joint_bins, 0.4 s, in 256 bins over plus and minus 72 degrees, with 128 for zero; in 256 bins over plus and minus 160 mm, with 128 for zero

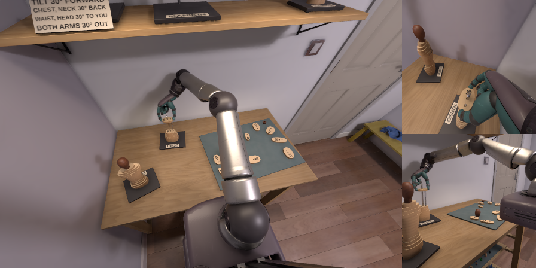R joints 4 70 35 37 10 89 -64, 621 199 210, -46 3 -89, 9 100 -1, 35, tips 15 13 124, 15 81 125, 6 45 63, -10 42 56, -22 41 51. Torso joints 686. Base. Camera 17 138 805, 60 -13 -79, -21 -98 0

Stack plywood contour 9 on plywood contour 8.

128 137 127 128 127 121 122 54 128 128 128 128 128 128 128 128 128 128 128 128 128 128 128 128 128 128 128
